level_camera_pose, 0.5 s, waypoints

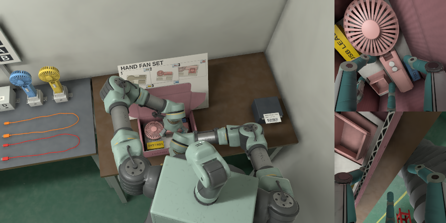R 50 1482 511, -3 100 3, 16 3 -99, 87, tips 0 -51 147, 44 26 146, -45 26 146. L 20 1457 656, -6 99 9, -18 -10 98, 80, tips 0 42 146, 37 -21 147, -54 -25 145. Base. Camera 2299, 0 89 46, 100 0 0
R512871378497600503516503401087t500500500i500500500m500500500 L505864414494599509482490598080t500500500i500500500m500500500 B500500500

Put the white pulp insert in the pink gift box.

R512871378497600503516504401093t500493500 L505864413494599508484491598083t500501500m505486501
